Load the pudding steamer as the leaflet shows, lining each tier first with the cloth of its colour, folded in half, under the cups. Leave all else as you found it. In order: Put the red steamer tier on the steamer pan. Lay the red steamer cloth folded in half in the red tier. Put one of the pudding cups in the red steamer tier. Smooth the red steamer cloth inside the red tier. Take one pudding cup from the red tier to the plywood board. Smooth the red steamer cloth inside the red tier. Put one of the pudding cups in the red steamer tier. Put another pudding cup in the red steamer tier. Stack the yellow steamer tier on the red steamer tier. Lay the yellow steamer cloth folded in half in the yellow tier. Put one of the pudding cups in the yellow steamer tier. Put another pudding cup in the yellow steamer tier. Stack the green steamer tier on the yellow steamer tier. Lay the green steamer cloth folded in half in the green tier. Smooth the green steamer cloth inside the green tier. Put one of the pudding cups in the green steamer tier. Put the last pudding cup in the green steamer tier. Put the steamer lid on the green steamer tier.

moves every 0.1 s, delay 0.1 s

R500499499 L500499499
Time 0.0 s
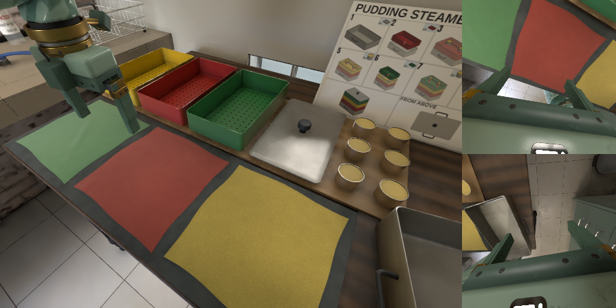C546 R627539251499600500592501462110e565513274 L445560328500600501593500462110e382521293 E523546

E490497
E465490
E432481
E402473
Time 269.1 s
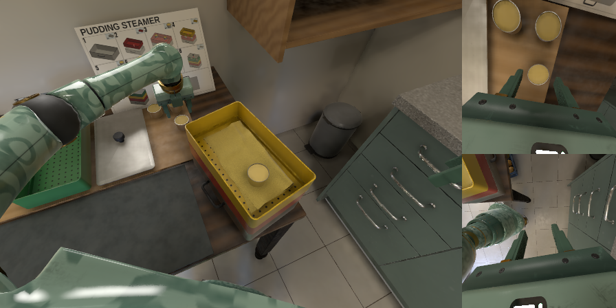C555 R596581296491598515584500554050e638542227 L456629384494598517594500535063e421567313 E512555

L500511500
L500513500500499500500
L500514499
L500514499
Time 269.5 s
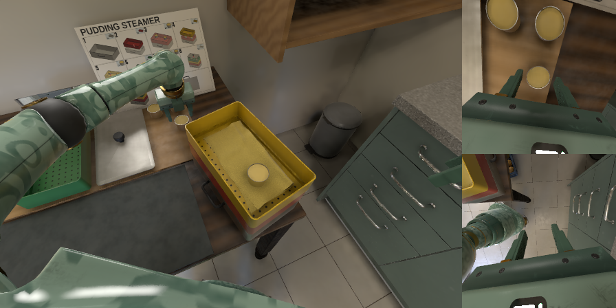C555 R596581296491598515584500554050e638542227 L456634384494598516593500536063e423569313 E512555

L500514500
L500512500
L500508499
L500505499
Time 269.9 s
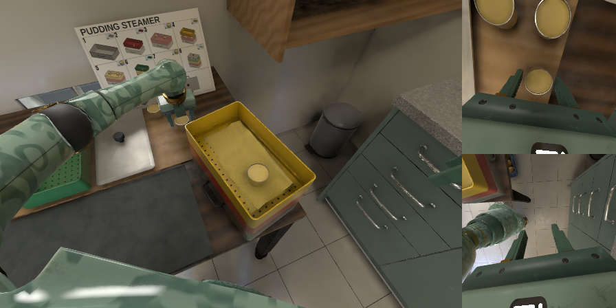C555 R596581296491598515584500554050e638542227 L456640384494598516593500536063e425571312 E512555

L500503500
hold
hold
L500499499500500500489
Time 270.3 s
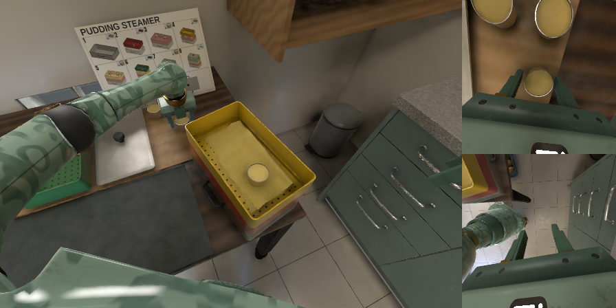C555 R596581296491598515584500554050e638542227 L456641384494598516593500536063e426572312 E512555

hold
hold
hold
L500500500500500500489
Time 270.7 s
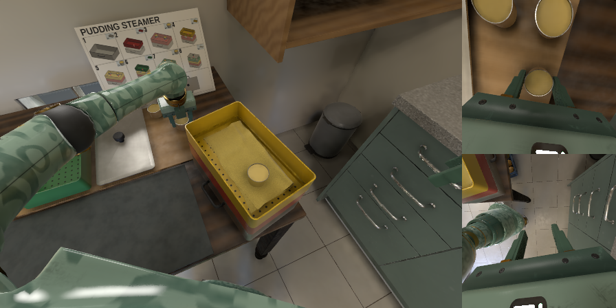C555 R596581296491598515584500554050e638542227 L456641384494598516593500536052e426572312 E512555

hold
hold
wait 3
L500490499
L500479499
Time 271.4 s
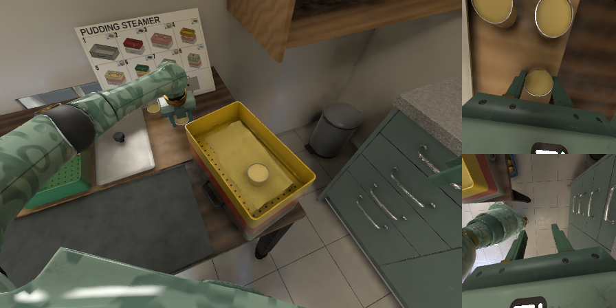C555 R596581296491598515584500554050e638542227 L456641383493598516593500536050e426572312 E512555

L499467500
L499458500
L499454500
L500454500
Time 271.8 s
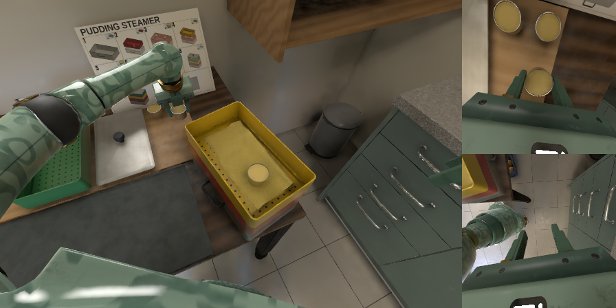C555 R596581296490598515584500554050e638542227 L456626384494598517593500536050e421567313 E512555

L500455500
L500455500e495477506
L499454500
L500455498
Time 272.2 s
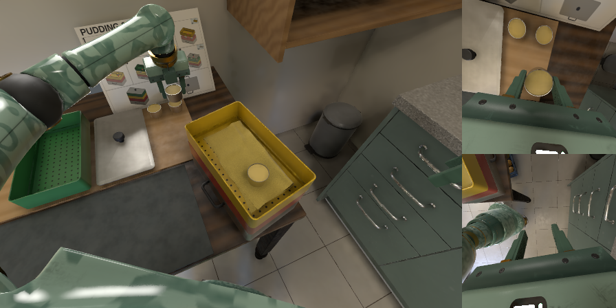C555 R596581296491598515584500554050e638542227 L456606384494598517593500536050e418558315 E512555

L504461494
L510469490
L518480482
L525490474
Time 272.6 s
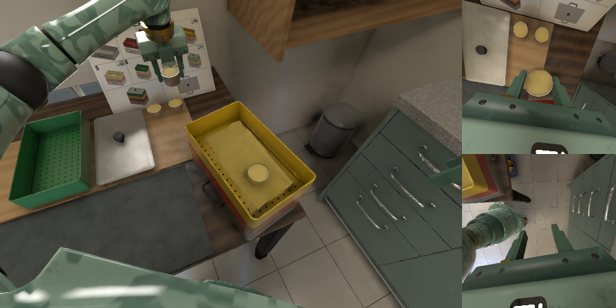C555 R596581296491598515584500554050e638542227 L460590380494598517593500536050e416550316 E512555

L529496469
L531499467
L532500467
L532500467
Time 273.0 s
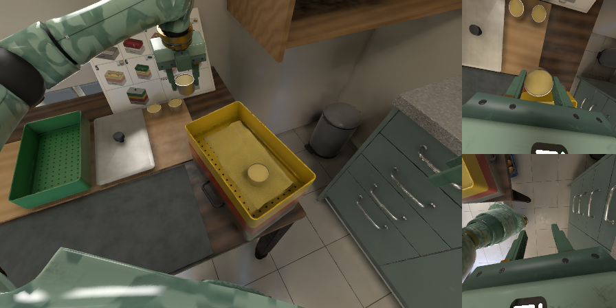C555 R596581296491598515584500554050e638542227 L472589367494598517593500536050e416548317 E512555

L531500467
L531500467
L532499468e518497505
L532500468
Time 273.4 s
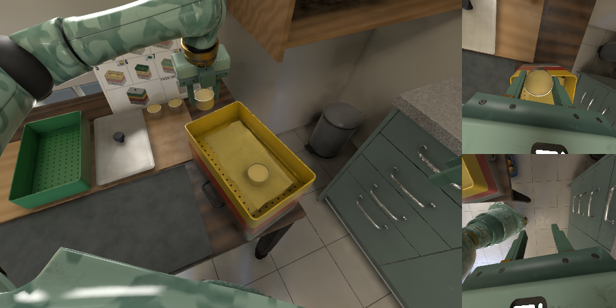C555 R596581296491598515584500554050e638542227 L486589353494598517593500536050e421546318 E512555

L529502469
L526506472
L519516480
L512526487
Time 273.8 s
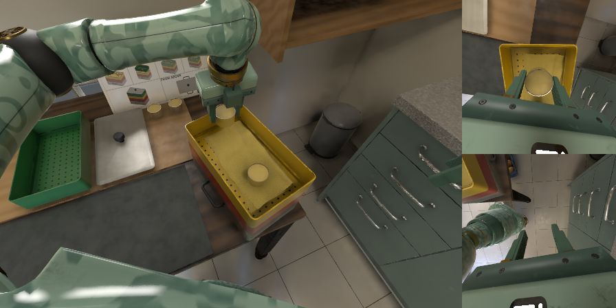C555 R596581296491598515584500554050e638542228 L499591340494598517593500536050e430545321 E512555

L506531494e505526497
L502532498500501500500
L500526499
L500518499
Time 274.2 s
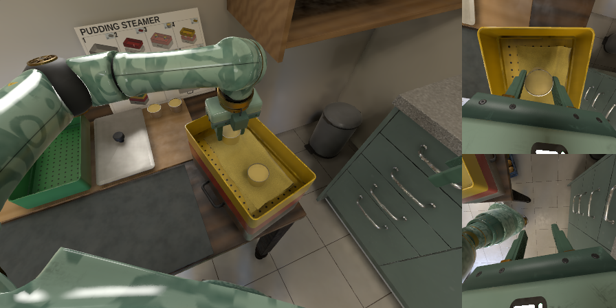C555 R596581296491598515584500554050e638542227 L501605338493599516593500536050e433554319 E512555

L500510500
L500505499
L499503500
L499504500
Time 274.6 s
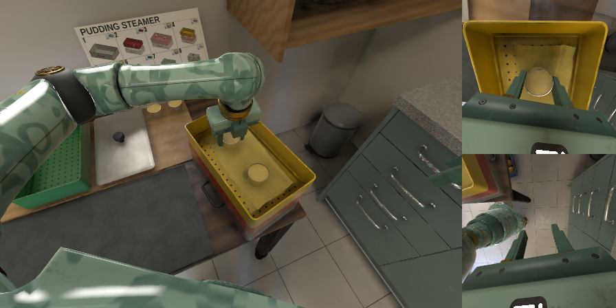C555 R596581296491598515584500554050e638542227 L501610338494598516593500536050e433558318 E512555

L500504499
L500503499
L500502500
L500502500
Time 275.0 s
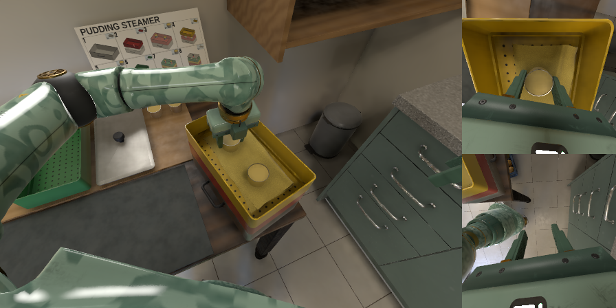C555 R596581296491598515584500554050e638542227 L501611338494598516593500536050e432559318 E512555

hold
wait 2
L500501499500500500510
L500501499500500500504
L500501500500500499509
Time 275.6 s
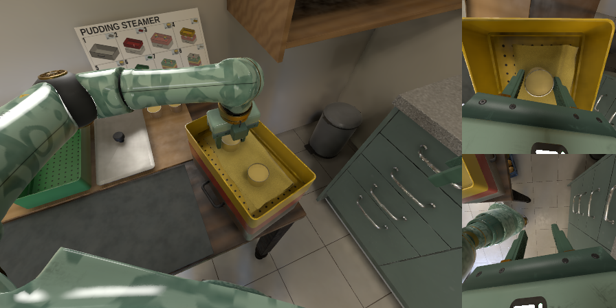C555 R596581296491598515584500554050e638542228 L501612338494598516593500536060e433559318 E512555

hold
hold
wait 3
L499497499
L499488499
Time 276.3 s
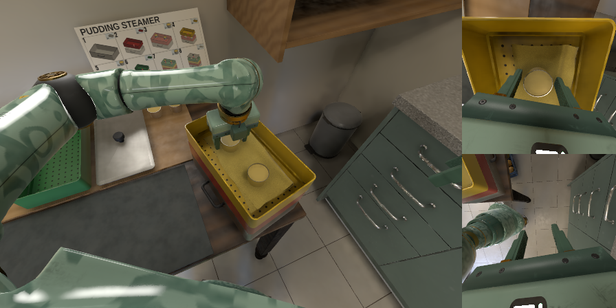C555 R596581296491598515584500554050e638542227 L501612338494599516593499536066e432560318 E512555

L500478500
L499466500
L495458500500500501497e497471505
L486463501e489476502
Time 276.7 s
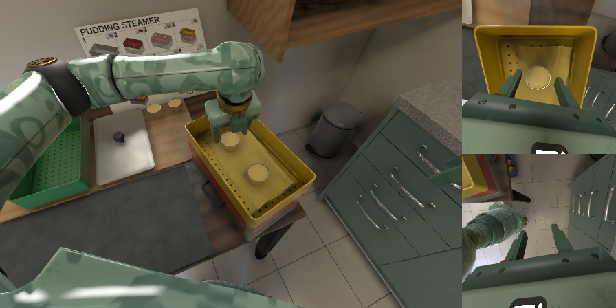C555 R596581296491598515584500554050e638542227 L501602338495598517593499536066e432553320 E512555

L476473503499500500494
L463486505498500500500
L454495505498500500495
L451499505498500500500e456504485
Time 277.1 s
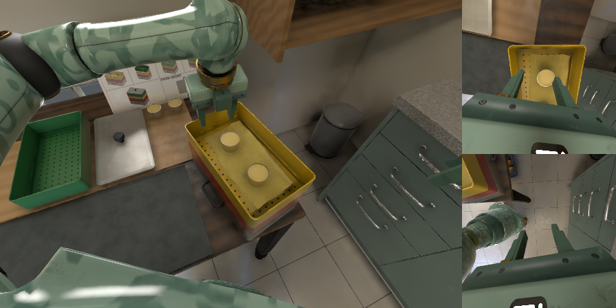C555 R596582296490598515584500554050e638542227 L491591339494599516594500535059e422545319 E512555

L450500505498500500495e458506482
L450500506498499500500
L450500506498499500495
L450502505498500500500
